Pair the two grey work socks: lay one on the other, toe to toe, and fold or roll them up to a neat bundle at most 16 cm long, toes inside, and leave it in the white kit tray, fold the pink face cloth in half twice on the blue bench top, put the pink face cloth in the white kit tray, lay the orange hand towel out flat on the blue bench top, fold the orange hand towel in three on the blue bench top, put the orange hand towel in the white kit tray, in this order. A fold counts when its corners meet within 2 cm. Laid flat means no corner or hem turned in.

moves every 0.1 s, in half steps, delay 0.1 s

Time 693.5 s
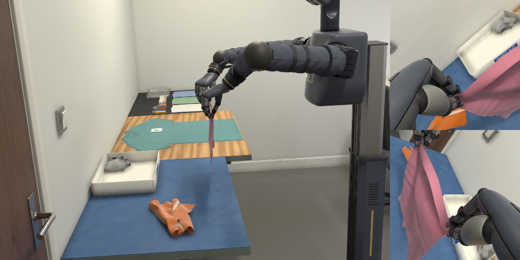C515 R511610759492599491436488424000t513540625i520550625m504548626r487547622l472548609e585563839 L512610703488599501599512492000t514460625i520449626m504452626r487453622l472451610e547545622

R537548503511500490500 L535546495497500485500
R517552503510500492500 L516552496499500486500
R496554502510500492500 L497554498500500488500e496524507
R477556500509500493500e469512482 L476556498499500490500e495524509
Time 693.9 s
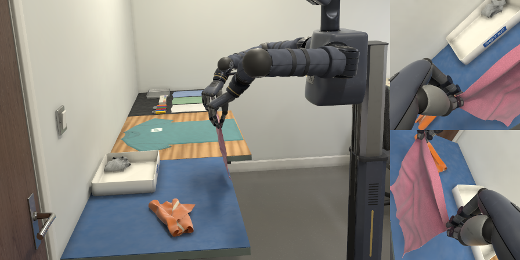C515 R515621760499600498435498424000t513540625i520550625m504549626r487547622l472548609e584566838 L516621703499600500600501492000t514460625i521449626m504452626r487453622l472451610e546550622

R462556498507500495500 L464556498500500493500e495528509
R453556500506500497500 L455556497499500495500e494530510
R452558499505500496500 L451558497499500495500
R450556498505500496500 L449556496500500496500
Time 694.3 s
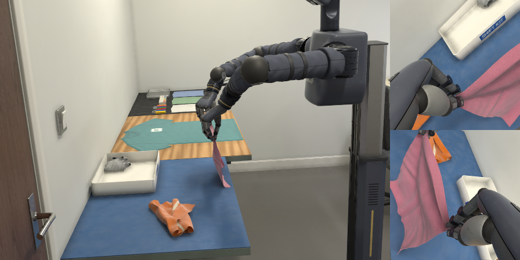C515 R506633760503600503435504424000t513540625i520550625m504549626r487547622l472548609e575569832 L508634702504600499600496492000t514460625i521449626m504452626r487453622l472451610e544557625

R449556500506500497500 L448556497500500496500
R447554499505502499500 L446554496500500496500e494528522
R447552499504502498500 L447552495499500495500e493526528
R451548501504500498500 L451548497e495524525
